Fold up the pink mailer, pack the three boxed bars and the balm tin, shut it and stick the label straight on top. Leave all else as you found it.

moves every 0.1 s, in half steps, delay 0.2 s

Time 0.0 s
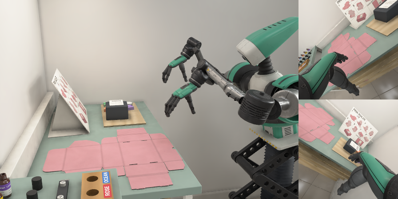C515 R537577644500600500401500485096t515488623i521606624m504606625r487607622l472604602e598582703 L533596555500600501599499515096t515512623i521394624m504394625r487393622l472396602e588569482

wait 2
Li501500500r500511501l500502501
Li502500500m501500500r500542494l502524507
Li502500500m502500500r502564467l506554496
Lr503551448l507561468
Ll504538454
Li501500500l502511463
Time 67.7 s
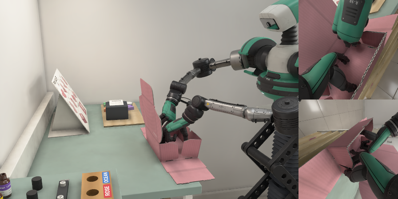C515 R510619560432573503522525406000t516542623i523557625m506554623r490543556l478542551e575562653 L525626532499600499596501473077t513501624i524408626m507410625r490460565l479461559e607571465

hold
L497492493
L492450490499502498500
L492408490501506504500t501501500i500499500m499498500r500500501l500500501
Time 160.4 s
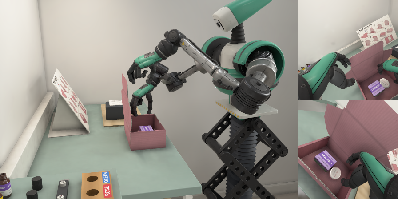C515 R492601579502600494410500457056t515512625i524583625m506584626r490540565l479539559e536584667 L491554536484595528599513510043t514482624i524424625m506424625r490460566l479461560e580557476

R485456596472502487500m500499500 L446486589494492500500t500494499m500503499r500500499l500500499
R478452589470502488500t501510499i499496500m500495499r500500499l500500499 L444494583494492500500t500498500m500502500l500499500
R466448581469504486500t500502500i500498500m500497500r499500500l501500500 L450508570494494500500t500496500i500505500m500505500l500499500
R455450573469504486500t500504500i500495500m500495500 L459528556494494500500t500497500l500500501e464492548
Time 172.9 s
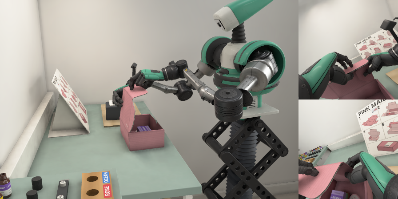C515 R470591576519541411402511484001t512537623i527550623m506555624r489543556l478542551e550598670 L486573566440579510579559516022t516469624i528435625m503428624r490460564l478461557e566569489

Ri492482491 L480552499t501488498i497504500m502504501
L481546501502500493500t501482498m501507501r500499499l500499499
Rt510536480i494481490 L482528498501500497500t501485497i500505499m500503500r500499498
L488520496t501492498i501503499r500500498l500499498
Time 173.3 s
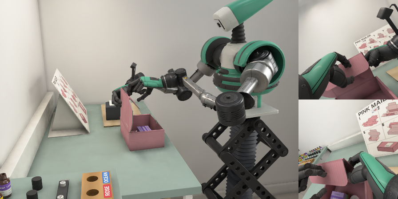C515 R469590576519541411402510484001t513538623i524553624m506556624r489543556l478542551e550598670 L483581566438578509578560515026t515472624i522435625m506428623r490460565l479461559e568572489

Lt501495499i500503500m500499502r500500498
Lt500496499i500502500m500499502r500500498l500500498
Lt500496499i500503500m500500502r500499498
Lt500496499i500503499m500501502
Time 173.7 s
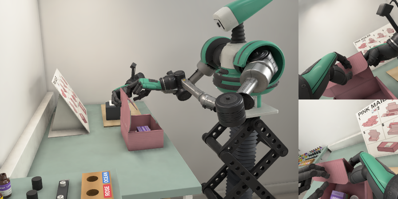C515 R469590576519540411402510484001t513539623i522554625m506556624r489543556l478542551e550598669 L482582566437577509578561515010t516461621i523439624m506431622r490460563l479460557e569573489

L508512499500498504500t500499500i500501500e504502499
L529506502496494518500t500507502i500497501m500501503r500500502l500500502e512512498
L537478503496494518500t499516503i501491501m500499502r500501503l500500503e506508500
L533448503499496503500t499517503i501491501m500499502r500502503e494490500
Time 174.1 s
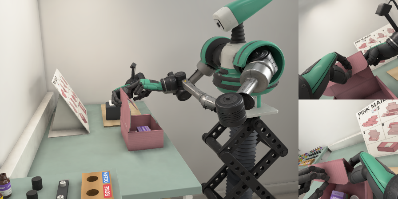C515 R469590576519540410402510484001t513538623i522553624m506556624r489543556l478542551e550598670 L484583566434575508575564515005t516457621i523441624m506433623r490459562l478460556e569573489

R500506500503500497500 L513432489506500487500m500498501r500500502e488468492
R497506499502500495500 L495428470512504474500r500500502l500500501e498452477
R497506499502500493500 L486436452516506468500e511448466
R497506499504500492500 L485444444518508468500i500499500e521450464
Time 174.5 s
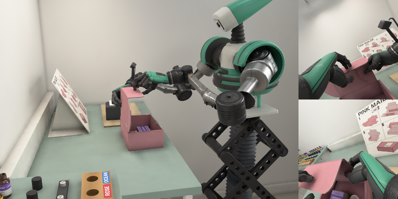C515 R469590576519541411402511484001t513538623i522553624m506556624r489543556l478542551e549598670 L489572565434575508575564518028t515474624i524432625m507431625r490460565l478460558e569571488

R497506499504500492500 L483464438518510470500l501501501e533460462
R497506499m499480488 L484482434519510471500
R497506499 L483498427522510473500
R499506498501498497500 L483502421524512474500
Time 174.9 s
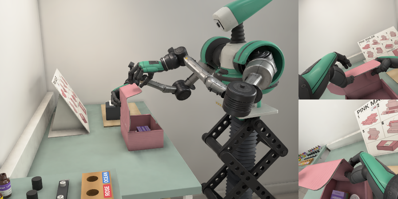C515 R468590576521541411403516484001t513538623i522553624m506556624r489543556l478542551e548597669 L486562553453586522588543520029t515475624i524431625m507431625r491460566l479461560e573561481

L479504416524512474500
L478506412524512474500
L475506416524512474500
L470506421525514476500
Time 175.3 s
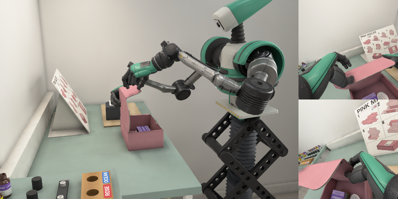C515 R468590576522541411403516483001t513538623i522553624m506556624r489543556l478542551e547596669 L483562537472587540596522518030t515476624i524431625m507431625r491460566l479461560e582558474

L460518427525516480500
L448536430523518487500
L446560441522516490500
L454578457522514492500
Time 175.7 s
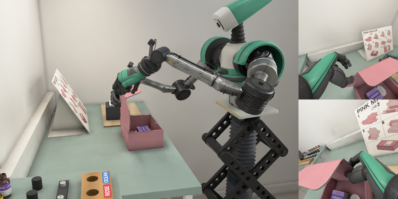C515 R468590576522541411403516483001t513538623i522553624m506556624r489543556l478542551e547596669 L477565521490581557599504511030t515476624i524431625m507431625r491460566l479461560e582558474

L468592482519510493500
L482600503514504492500e486534520
L492576512509500495500e496524512
L498536507
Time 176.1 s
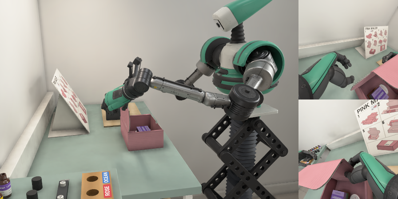C515 R468590576522541411403516483001t513538623i522553624m506555624r489543556l478542551e547596669 L469581514501572569600498501030t515476624i524431625m507431625r491460566l479461560e575564481

L500506500
L499500498500500500500
L500500500
hold
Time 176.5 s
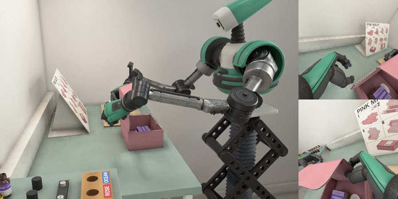C515 R468590576522541411403516483001t513538623i522553624m506556624r489543556l478542551e548596669 L468588515502570571600496502030t515476624i524431625m507431625r491460566l479461560e574567482

R502508499t511536480i497482491
R502514499
R502516499
R500518500
